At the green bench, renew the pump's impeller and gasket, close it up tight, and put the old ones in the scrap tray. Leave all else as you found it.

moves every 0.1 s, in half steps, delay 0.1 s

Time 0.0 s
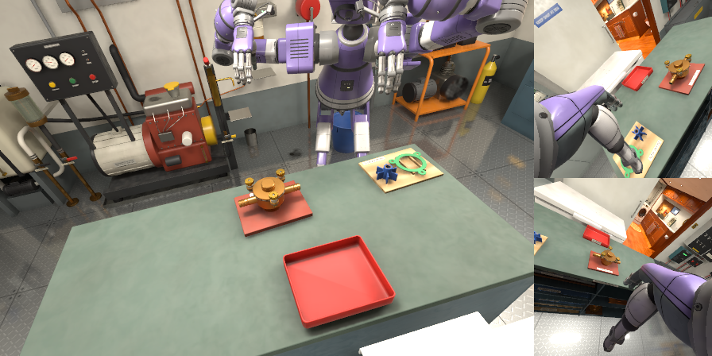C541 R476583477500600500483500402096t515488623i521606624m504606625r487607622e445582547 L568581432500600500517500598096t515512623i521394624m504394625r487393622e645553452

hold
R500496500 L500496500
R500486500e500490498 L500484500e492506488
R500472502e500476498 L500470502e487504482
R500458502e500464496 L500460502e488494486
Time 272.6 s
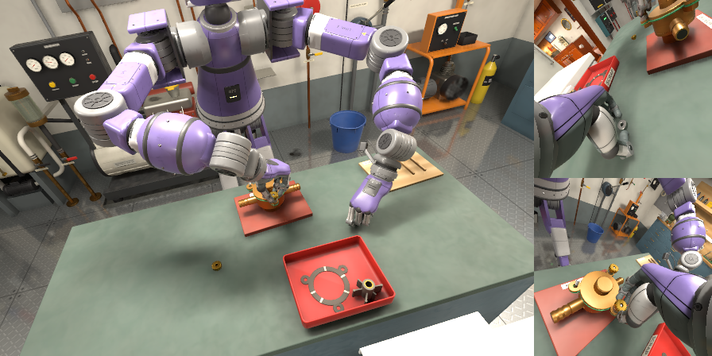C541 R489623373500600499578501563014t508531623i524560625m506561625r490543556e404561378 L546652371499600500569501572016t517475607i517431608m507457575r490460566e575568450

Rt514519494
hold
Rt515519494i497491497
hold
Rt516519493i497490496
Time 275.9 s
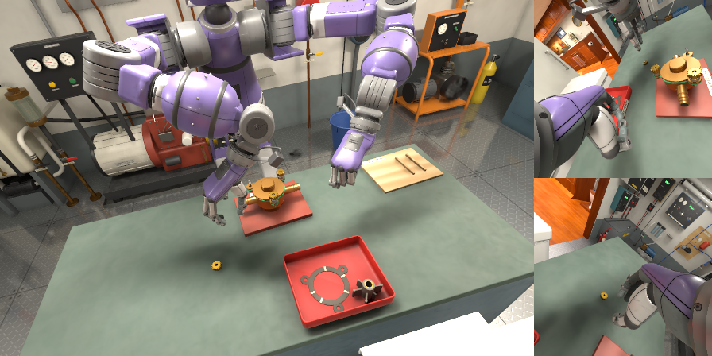C541 R464616351500600500414500448030t515524624i524569625m506570625r490540566e419538378 L530620375501600499560500580005t518468606i519440608m507456565r490458558e579548455

R471500473500390500500 L391500526500476500500
R469500473500388500500 L391502526502476500500
R469498473500388500500e367514529 L389496522500476502500
R469502473500390500500e375528534 L391500524498476502500
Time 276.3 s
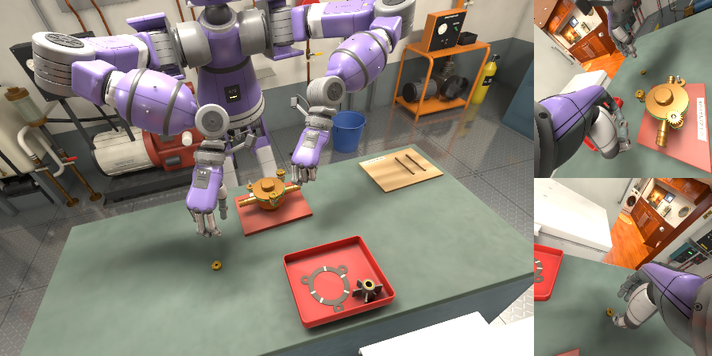C541 R458616345500600500479500402030t515524624i524569625m506570625r490540566e396533381 L507620380501600500546500589005t518468606i519440608m507456565r490458558e574547446

R471510473500396498500e393534536 L389502524498476500500
R473518475500408498500e427528530 L395504524500476500500
R479542481500430498500e460536515 L411510521500480500500
R487562484500454498500e484548503 L430514514500486500500
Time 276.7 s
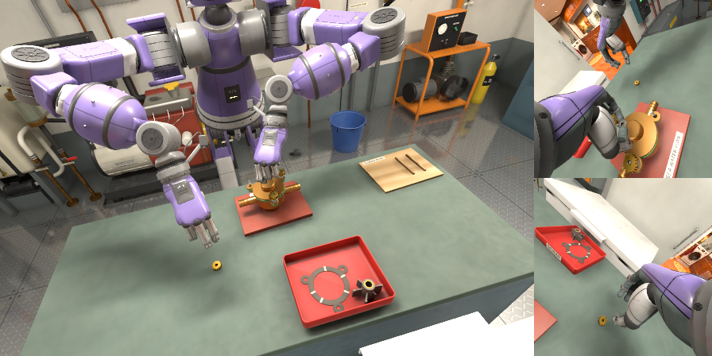C541 R452618341499600500552501415030t515524624i524569625m506570625r490540566e375539388 L484620386500600500531500595005t518468606i519440608m507456565r490458558e562553429

R494582492500476498500e504556492 L458520509500490502500
R496584496e508552492 L478518507
R500564500 L492510502500498500500
R500538500
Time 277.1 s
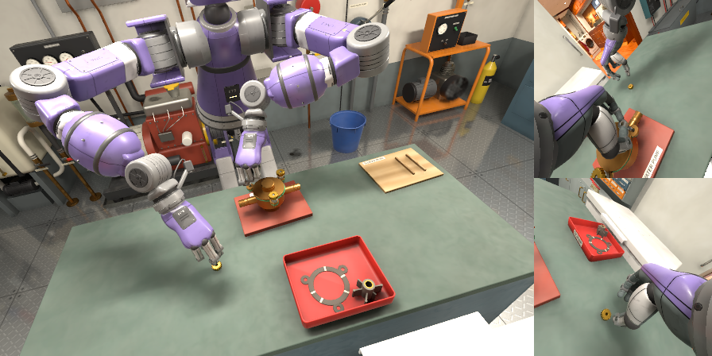C541 R450635339500600500570500428030t515524624i524569625m506570625r490540566e375551387 L473624388500600499523501597005t518468606i519440608m507456565r490458558e553558420

R500518500 L500500500
hold
hold
hold
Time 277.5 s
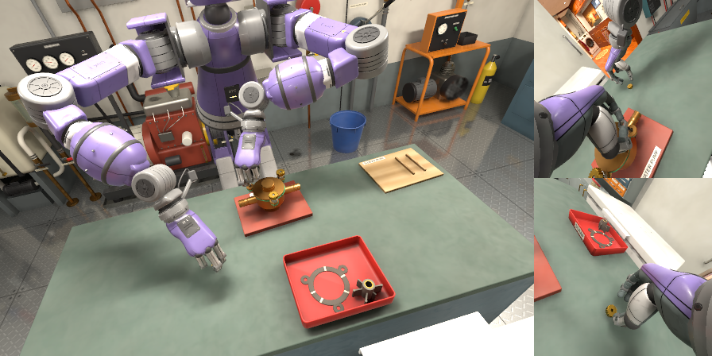C541 R450638339500600500570499428030t515524624i524569625m506570625r490540566e375553387 L473624388500600499523501597005t518468606i519440608m507456565r490458558e552558420

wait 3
R502508502 L500500500498500500500
R502516504 L500502500494500502500
R502528504 L500506500494500502500
R500536502 L502512502496500502500
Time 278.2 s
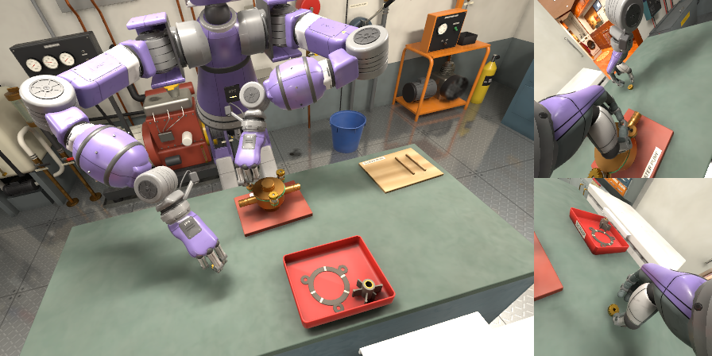C541 R450642339500600500570500428030t515524624i524569625m506570625r490540566e376555386 L473624388499600496523504597005t518468606i519440608m507456565r490458558e553559421

R500534500 L502516502
R500528500 L500518500498500500500
L500518498
R500504500 L500518500
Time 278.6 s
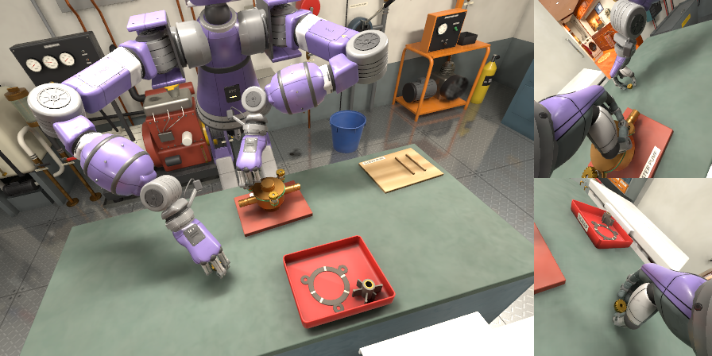C541 R450647340500600500570500428030t515524624i524569625m506570625r490540566e377559386 L473628388499600495523505597005t518468606i519440608m507456565r490458558e553562421

L500514500
L500510500
Lt501498499i500504498
hold
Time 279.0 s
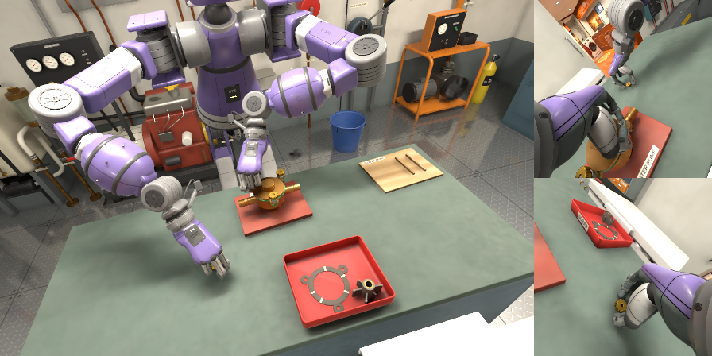C541 R450647339500600500570500428030t515524624i524569625m506570625r490540566e377559386 L473630388499600495523505597005t518468606i519440608m507456565r490458558e553564421

L500500500
hold
Rt500503500i500498500m500498500 Lt500499499i501503498
R500500500500498500500t500505500i500496500m500495500 Lt500499500i500501500
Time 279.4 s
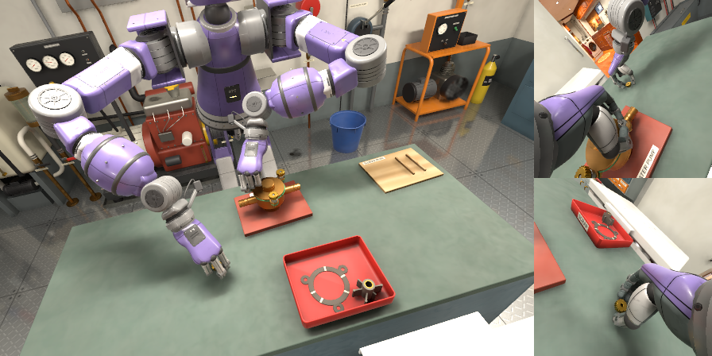C541 R450647339500600500570500428030t515524624i524569625m506569625r490540566e377559386 L473630388499600495523505597005t519468607i518440608m507456565r490458558e553564421

L500500500500498500500t500501500i500499500
Rt500504500i500496500m500495500 Lt500502500i500499500
Rt500504500i500496500m500495500 L500496500500500500500t500502500i500498500
Rt500504500i500496500m500495500 L500482500t500503500i500498500e502482498
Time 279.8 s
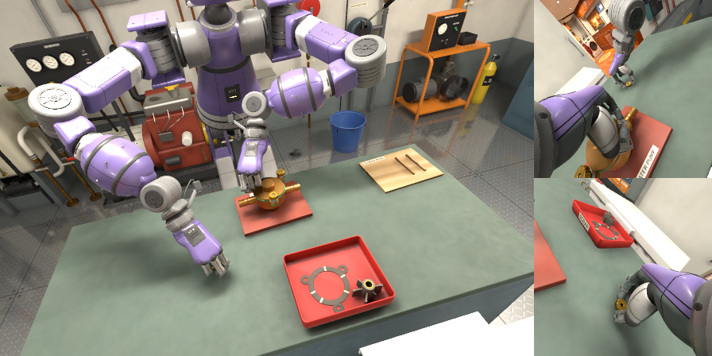C541 R450647339500600500570500429020t515529624i524564625m506564625r490540566e377559386 L473630388499600495522505597008t519470607i518439608m507456565r490458558e553564421

Rt500499500i500498500m500501500 L502464500500502500500t499505500i499494500m500500501r500500501e504468498
Rt501508498i499497499m500497498r500500499 L512448500500504500500i499494500m500501505r500501504e518458509
Rt502516495i499494498m500493497r500500497 L530440499502508500500m500500506r500501505e533448525
Rt502519494i499493498m500491497 L556450500502514500500t499501500m500500506r500501505
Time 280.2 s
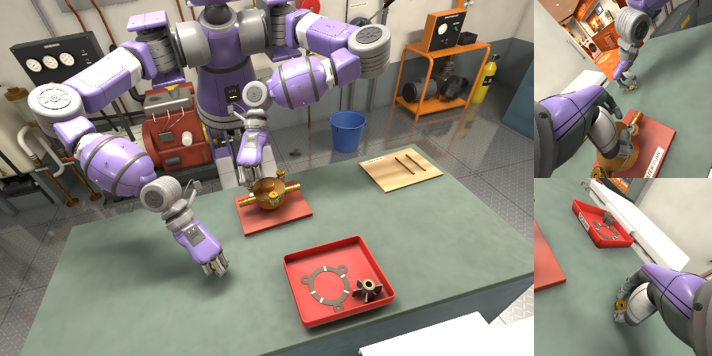C541 R450647339500600500570499429017t515530624i524563625m506562625r490540565e377559386 L476620388499600495525505597015t518474607i517432608m507457569r490459561e557555423

Rt501514496i499494498m500494498r500500497 L580470499502520498500m499500505r500501504
Rt501514496i499493498m500493497r500500497 L600484499502526498500r500501503
R500498500 L612496498502530498500e574470610
R500486500r500500497 L616500500502530498500m500500501r500500501e560468608
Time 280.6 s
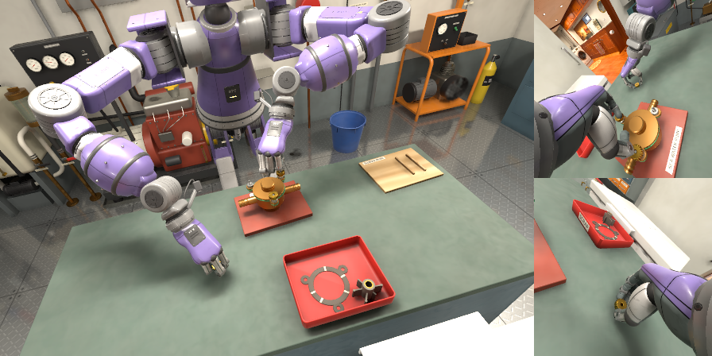C541 R450647339500600500570500429016t515531624i524563625m506562625r490540561e377559386 L496616388500600497542503591016t517475607i517432608m506457574r490460565e573548443

R500468500 L614500500504530500500e543470597
R500448500r500501497 L610500498504528500500e529476579
R500432500 L610500496502528498500
R500422500 L608502498500530498500
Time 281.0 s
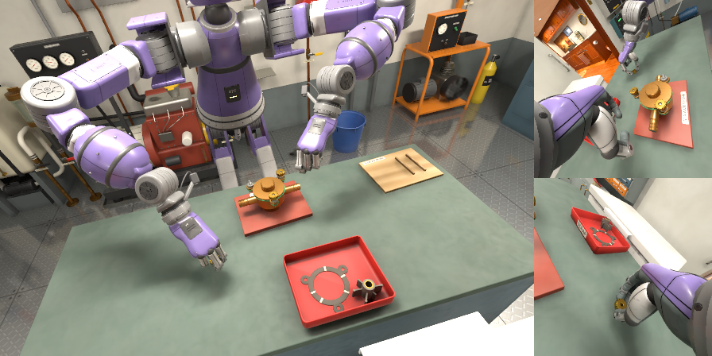C541 R450639339500600499570499429016t515531624i524563625m507562625r490541558e376555386 L517616387499600499558502582016t517475607i517432608m506457574r490460566e579544458

R500416502r500501499 L604506498502530498500
R502416508t501515495i498492497r500501499 L588510499502526500500
R507424518502496502500t501517494i498491497m499492497r500501499e486456512 L570518500502520500500
R517446537502488502500t501515495m499493497r500501499e494464508 L542522501500512500500
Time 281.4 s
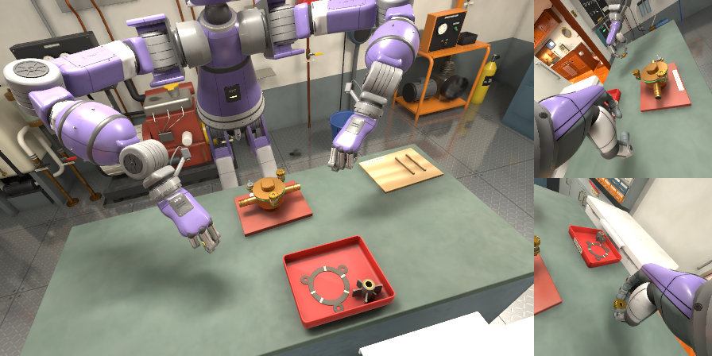C541 R451622341500600500570499429016t515531624i524563625m506562625r490542557e372546389 L538617387499600499572501569016t517475607i517432608m506457574r490460566e582546467

R528462559500482500500i498492498r500501499 L520520501500506498500
R535482581500478500500t501516495i498491497m500492497 L506512500
R541494597500474500500t501513497i499492498m501494498
R545498601500472500500t501514496m501493497 L500500500
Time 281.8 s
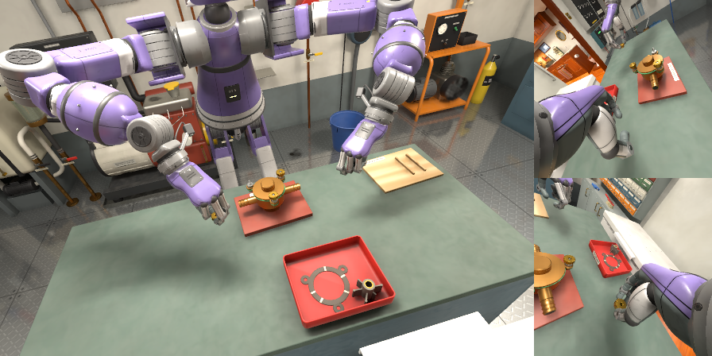C541 R457615354500600499579500439015t515532624i524563625m505561625r490543556e370541390 L542621387500600500575500566016t517475607i517432608m506457574r490460566e582549468

R546500605502472500500t500513496e520494489
R545502603502472500500t501515495i498491497
R543504601500472500500t501517494i497490496m500492497
R537508583500478500500t502519493i497488496
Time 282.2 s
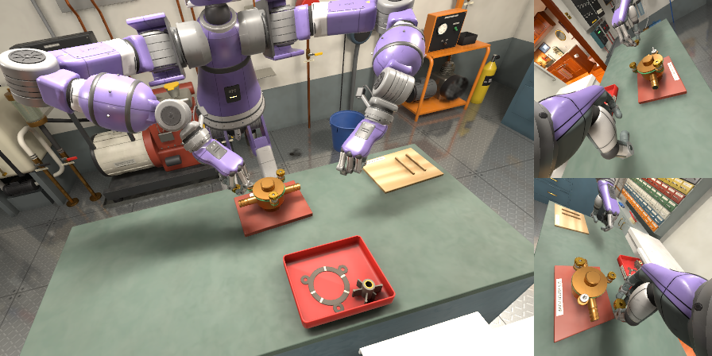C541 R467615376500600499590500457015t515532624i525563625m506561625r490543556e373540389 L542621387500600499575500566016t517475607i517432608m506457574r490460566e582549468

R528516567502482500500t501517494i498490497
R519518541502488500500t501515495i498492497m500493497
R509518522t501513496m500494497
R502510508500498498500
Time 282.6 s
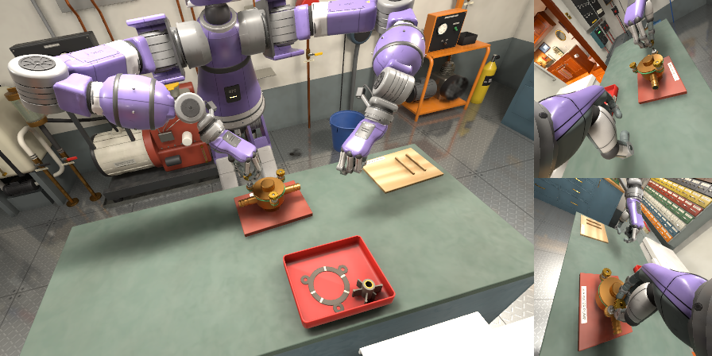C541 R472618388499600500595500467015t515532624i524563625m506562625r490543556e379543385 L542621387500600499575500566016t517475607i517432608m506457574r490460566e582549468

R500504502i498492498
hold
hold
hold
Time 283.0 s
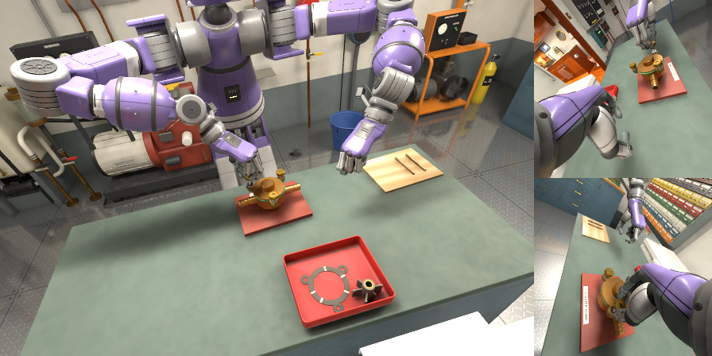C541 R472619389500600500595500468016t515532624i524563625m506562625r490543556e379544385 L542621387500600499575500566016t517475607i517432608m506457574r490460566e582549468

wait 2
R498502498502500500500
R498504498504500500500
R498508498
R500510500
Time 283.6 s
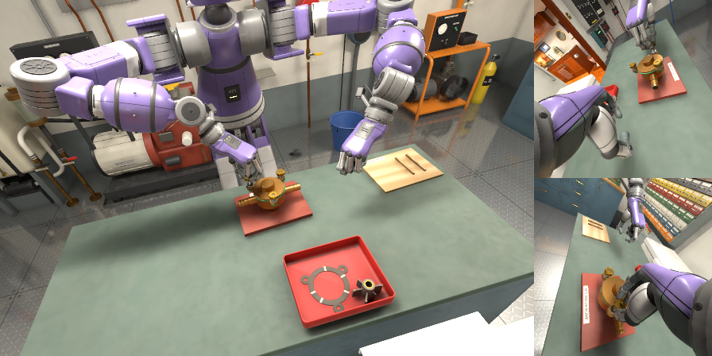C541 R472620388500600501595500468016t515532624i524563625m506562625r490543556e379544385 L542621387500600499575500566016t517475607i517432608m506457574r490460566e582549468

R500512500
R500512500
R500512500
R500508500500508500500
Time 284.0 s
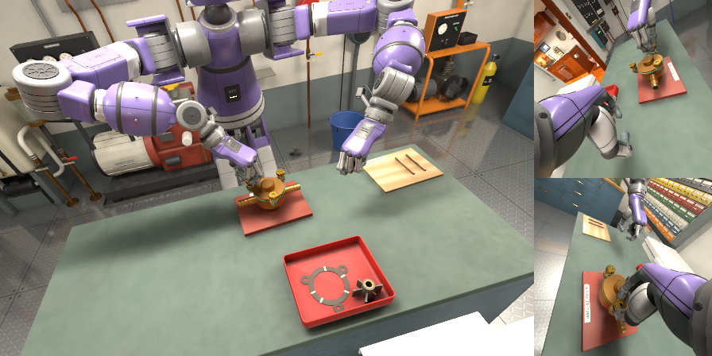C541 R472622388500600502595500468016t515532624i524563625m506562625r490543556e379546385 L542621387500600499575500566016t517475607i517432608m506457574r490460566e582549468

R498506502500546502500
R498504502500588502500t502516495i498491497m500493498
R498502500500612500500t502517494i498490496m499492497
R498502500500616498500t503519493i498489496m499491497
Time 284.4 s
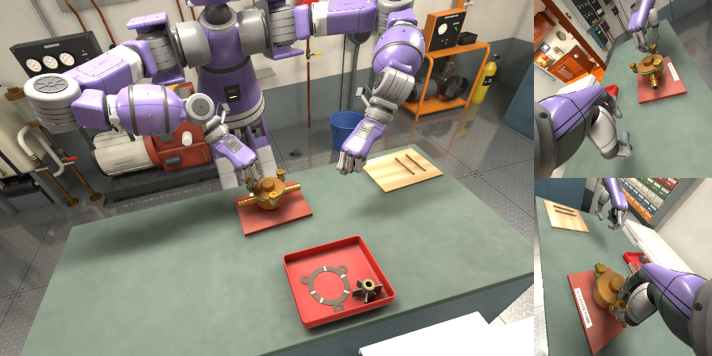C541 R472623389500600502573501432016t515532624i524563625m506562625r490543556e382552383 L542621387500600499575500566016t517475607i517432608m506457574r490460566e582549468

R498502500498614500500
R500502502498614502500e629520478
R500502502500614502500e636478485
R500502500500614502500e626452494
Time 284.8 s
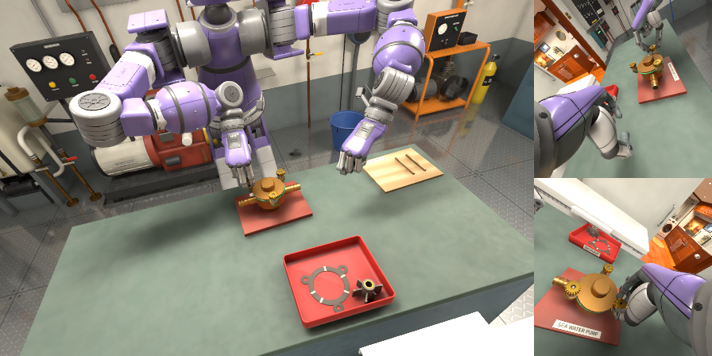C541 R472623389502600501490501401015t516532624i524563625m505561625r490543556e410559377 L542621387500600499575500566016t517475607i517432608m506457574r490460566e582549468

R500502500498616502500e614446504
R500502500498616502500e594440511
R500502500500614502500e575442515
R500500500500616502500t501520494e548468512
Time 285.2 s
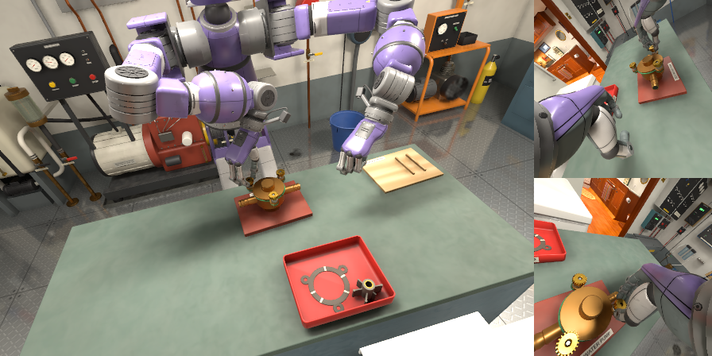C541 R472623389502600499426500433015t516531624i524562625m505560624r490543556e426551378 L542621387500600499575500566016t517475607i517432608m506457574r490460566e582549468

R500500500500614500500e524484507
R500502500500612500500
R500502500500612500500
R500502500502614500500e470524491
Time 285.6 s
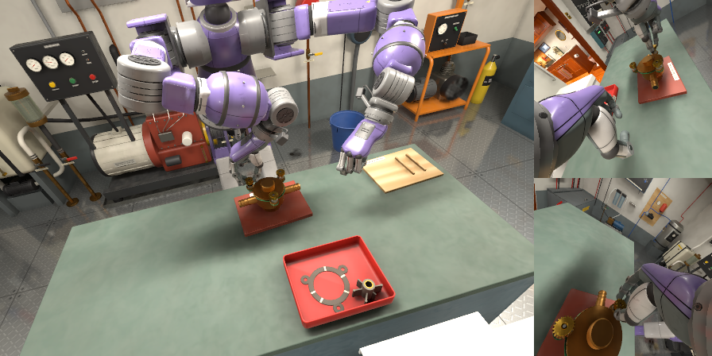C541 R473623389500600498400500509015t515531624i524562625m505561625r490543556e433547380 L542621387500600500575500566016t517475607i517432608m506457574r490460566e582549468

R500502500502614498500
R500502500500612498500
R500502500500612500500
R500502500500612500500
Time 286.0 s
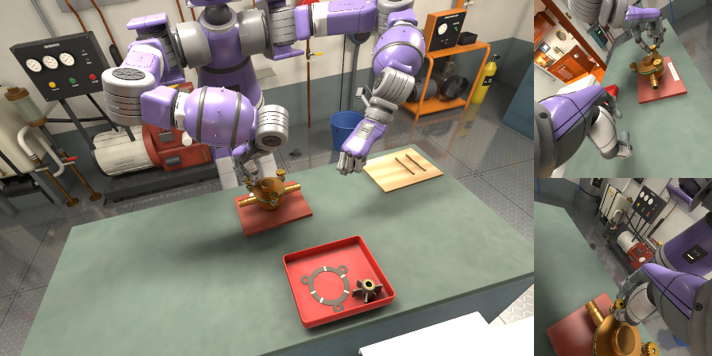C541 R473623389499600498441500580015t515531624i524562625m505561625r490543556e425551378 L542621387500600499575500566016t517475607i517432608m506457574r490460566e582549468

R500502500500612498500
R498502498500612498500
R498502498500612498500
R498502500500612500500
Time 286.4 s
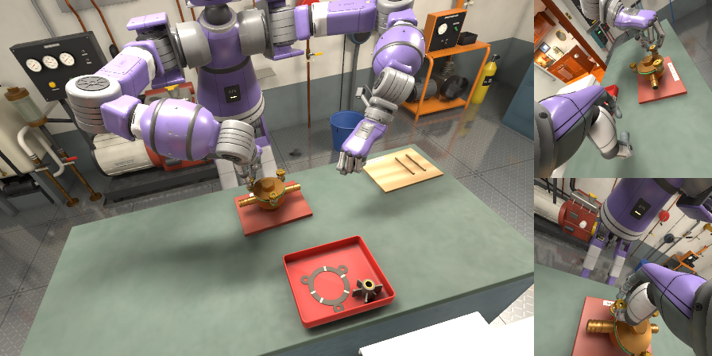C541 R473623388498600500519501598015t515532624i524562625m505561625r490543556e407553377 L542621387500600499575500566016t517475607i517432608m506457574r490460566e582549468

R498502500500612500500
R498502500500604498500
R500500500500566498500
R500500500502526498500
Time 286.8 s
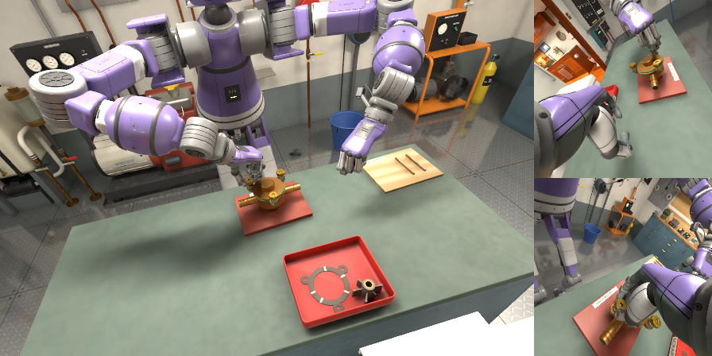C541 R472623388499600501582500557015t514532624i524562625m505561625r490543556e388550381 L542621387500600499575500566016t517475607i517432608m506457574r490460566e582549468

Rt502517494i498491497m501494497
Rt502514495i498492498m501495498
Rt501511497i499494499m500496499
R500502500498498500500t500504499i500498499m500498499
R500502502t500500501i500500499m499500500
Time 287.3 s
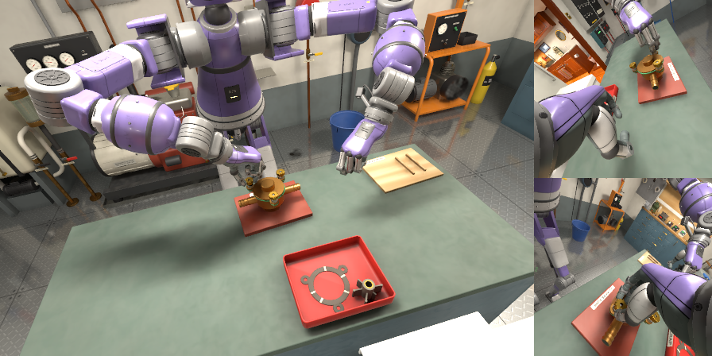C541 R472623388499600502585500553016t514531624i524563625m506562625r490543556e386549382 L542621387500600499575500566016t517475607i517432608m506457574r490460566e582549468

R500504502498500500500t500499500i500501500m500501500
R500504502498492498500t500499500i500502500m500502500
R498502502498454500500t500499499i500503500m500503500
R498502500500412500500t500495499i500505500m500506500r500499502e559520482
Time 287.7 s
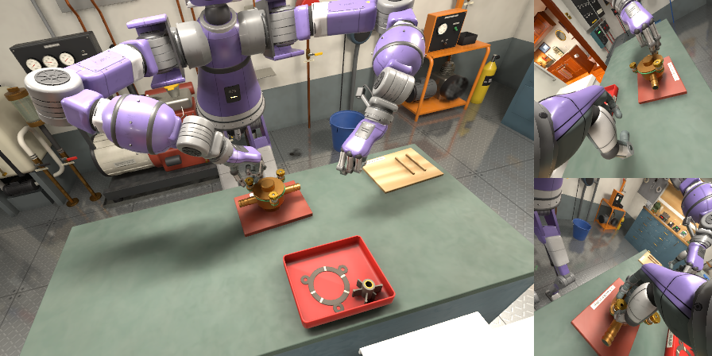C541 R472623389500600500582500558020t514529625i524564625m505563625r490543556e387550381 L542621387500600499575500566016t517475607i517432608m506457574r490460566e582549468

R502500500500390500500t501496500m500505500r500499505
R502498500500386500500i500502500m501504500r500497506
R500500502500386500500i499500500m501501500r500498507
R500500500500388500500r500499505
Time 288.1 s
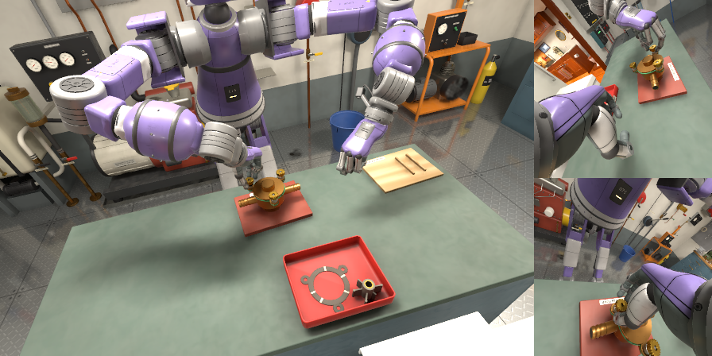C541 R472623389500600500526500596029t515525624i524569625m506569625r490541560e401553378 L542621387500600500575500566016t517475607i517432608m506457574r490460566e582548468

R500500498500386502500i500500501r500500504
R502500498498386502500
R502500500498388502500e576484507
R500500500498386500500
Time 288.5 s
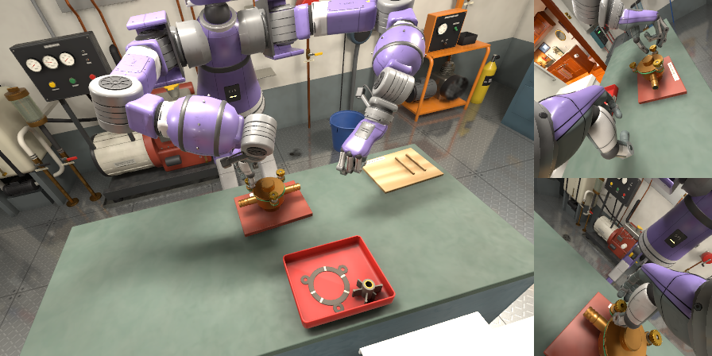C541 R472623389501600501447500585029t515525624i524569626m506569625r490540566e420554377 L542621387500600500575500566016t517475607i517432608m506457574r490460566e582548468

R500500500498384500500
R500500498498388500500
R500500498498388500500e526472507
R500500500500388502500
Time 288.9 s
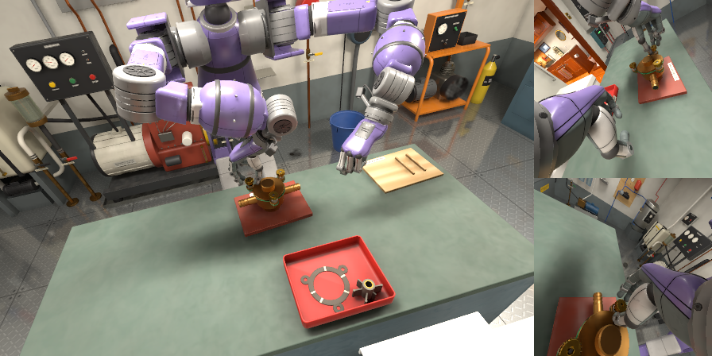C541 R472623389501600500402501518029t515525624i524568626m506569625r490540566e431550379 L542621387500600499575500566016t517475607i517432608m506457574r490460566e582549468

R500500502500388502500
R500500500500390500500
R500500500500388500500e478460499
R500498500500388500500
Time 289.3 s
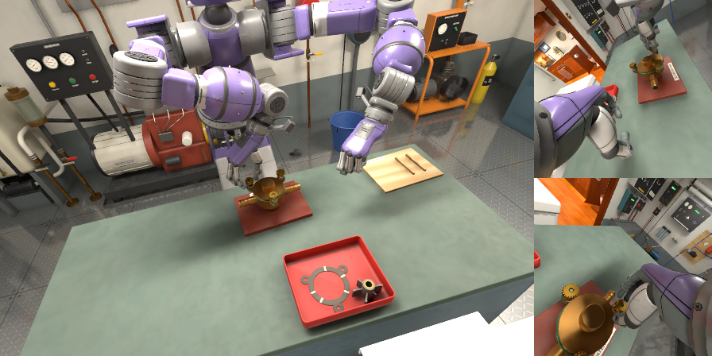C541 R472623389500600500421500439029t515525624i524568626m506569625r490540566e432544379 L542621387500600499575500566016t517475607i517432608m506457574r490460566e582549468

R500498500500390500500
R500500500500388500500e436458498
R500500500500390500500
R500500500502386500500e396476502
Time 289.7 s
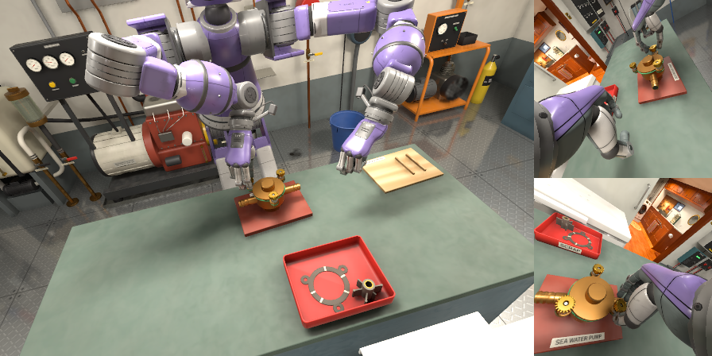C541 R472623389499600500502500400029t515525624i524568626m506569625r490540566e418533379 L542621387500600499575500566016t517475607i517432608m506457574r490460566e582549468

R500500502502388500500e366512501
R500500500502386498500e342546511
R498500498500388498500e359544521
R500500496500396498500
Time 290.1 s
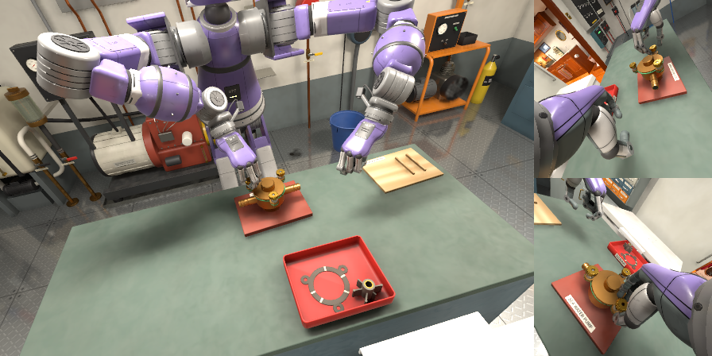C541 R472623389499600500575501434029t515525624i524568626m506569625r490540566e390538382 L542621387500600499575500566016t517475607i517432608m506457574r490460566e582549468

R502498496500434498500e472480513
hold
R500500496502496498500
hold
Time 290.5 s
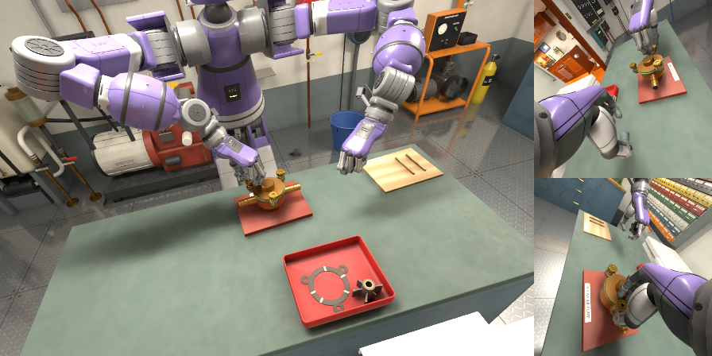C541 R472623389500600499595500469029t515525624i524568626m506569625r490540566e386535383 L542621387500600499575500566016t517475607i517432608m506457574r490460566e582548468

R500500498
Rt500503500i500497500m500498500
Rt500505500i500494500m500495500
R500500498500502500500t500505500i500494500e496508498
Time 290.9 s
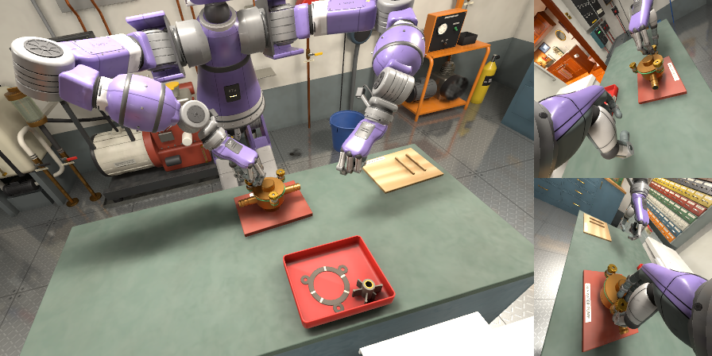C541 R472623389500600500595500468026t515526624i524567626m506568625r490540566e386536383 L542621387500600499575500566016t517475607i517432608m506457574r490460566e582548468

Rt500505500i500494500m500495500e494514500
R500500500t500499500i500498500m500495500
R500500500500502500500t500499500m500495500e492512500
Rt500505499i499495499m500499500e490516500
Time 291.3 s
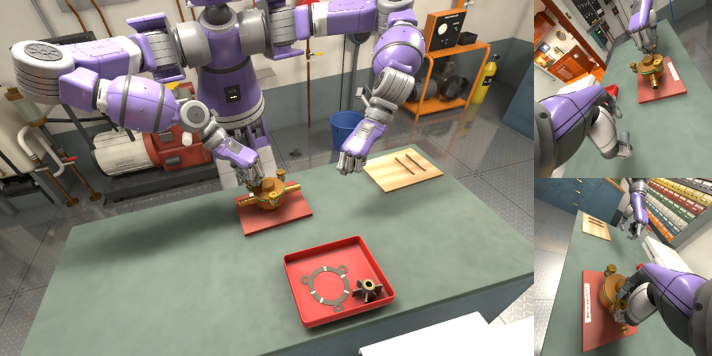C541 R472623389500600500595500468019t515529625i525563626m506563625r490540566e385537383 L542621387500600499575500566016t517475607i517432608m506457574r490460566e582549468

Rt501514497i498491498m500496498r500500498e490518500
R498500502500506502500t502519494i498489496m499494496r500500497 Le500496500
R498502502500542502500t502516495
R500502500500586500500t502516495i498489496m500492496r500500497
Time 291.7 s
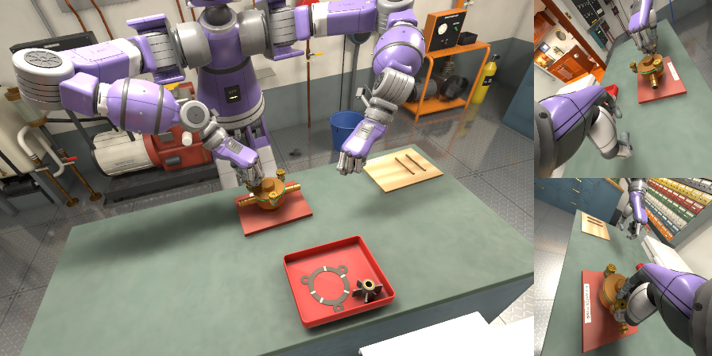C541 R472623389500600500594500465016t514531624i524562626m506562625r490540564e384540383 L542621387500600500575500566016t517475607i517432608m506457574r490460566e582549468

R500500498500610498500t503518494i497488496m500491496r500500497
R500498498498616500500t503520493i497487495e599540471
R500500498498616500500r500501497e619528474
R500500498498612500500
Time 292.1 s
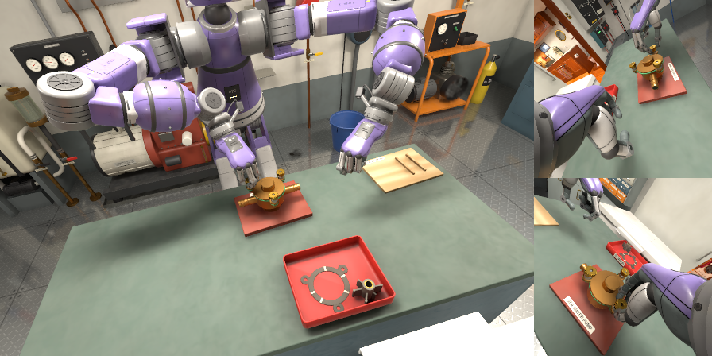C541 R472623389500600501539501408015t515531624i524562626m506562624r490540560e401553378 L542621387500600499575500566016t517475607i517432608m506457574r490460566e582548468

R500498500500612502500i498488496r500501497e616506494
R500498500500612502500e616464502
R500500498498610502500e604444510
R498498498498612502500r500501498e585454515
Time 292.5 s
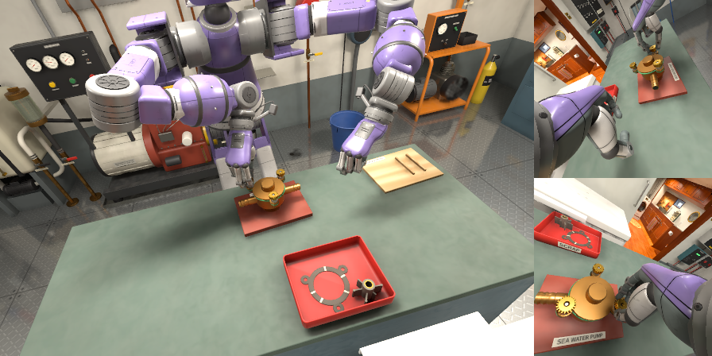C541 R473623389500600501460501408015t515531624i525561625m506561624r490541557e424549378 L542621387500600500575500566016t517475607i517432608m506457574r490460566e582548467

R498498498498616500500e556478512
R498498498500614500500e534490509
R498498498500612500500
R498498500500612500500
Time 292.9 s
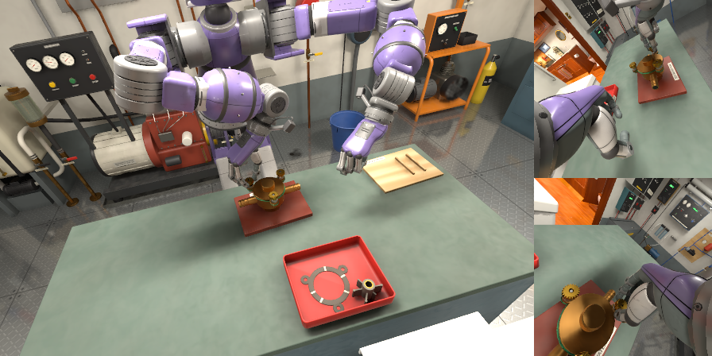C541 R473623389500600500409500458015t514531624i525561625m506561624r490542556e432546379 L542621387500600499575500566016t517475607i517432608m506457574r490460566e582548468

R498498500500610500500e482522495
R498500500500610500500
R498498500500614498500
R498498500500612498500
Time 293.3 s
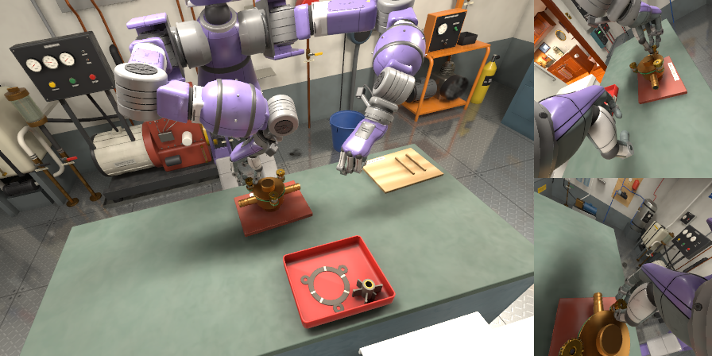C541 R473623389500600500408500539015t514531624i525561625m506561624r490542556e430551379 L542621387500600499575500566016t517475607i517432608m506457574r490460566e582548468

R498498500500612500500e434508490
R498498500500612500500
R498498500500614498500
R498498502500614498500
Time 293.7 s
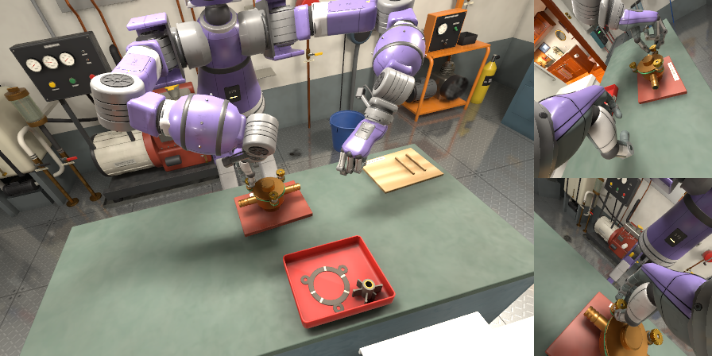C541 R472623389499600499466500594015t514531624i525561625m506561624r490542556e417553377 L542621387500600500575500566016t517475607i517432608m506457574r490460566e582549468

R500498502500610498500
R500498500500612498500
R500498500500612498500
R500498502500608498500
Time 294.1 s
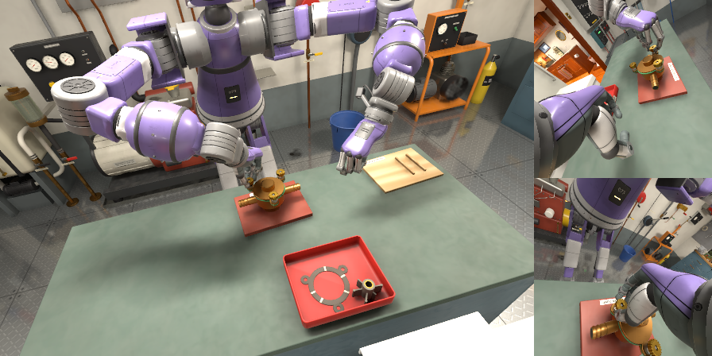C541 R472623389499600500555501584015t514531624i525561625m506562624r490542556e392552380 L542621387500600499575500566016t517475607i517432608m506457574r490460566e582549468

R500498502500572498500
R500498502500528498500t505521493i497488496m500492497r500501500
hold
hold
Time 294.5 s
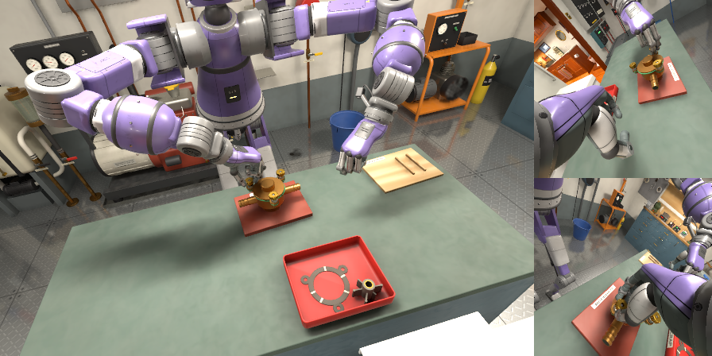C541 R472623389500600500585500553015t514531624i525561625m506562625r490543555e385549382 L542621387500600500575500566016t517475607i517432608m506457574r490460566e582549468

Rt503517495i497490497m500494498
Rt501507498i499496499m500498499
Rt499500500i501500500m500501500
R500500500500492500500t500499500i500501500m500501500
R500500500500454500500t500499500i500502500m500502500
